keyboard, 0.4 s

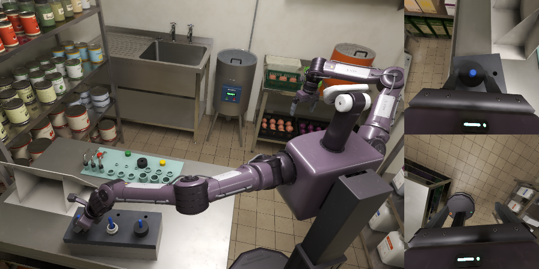R 570 755 1161, 0 100 0, 95 0 32, 110. L -412 934 579, -55 82 13, 22 0 98, 55. Base. Camera 1109, 4 63 78, 100 -6 0

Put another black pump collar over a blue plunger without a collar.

L> d1 f8 x6
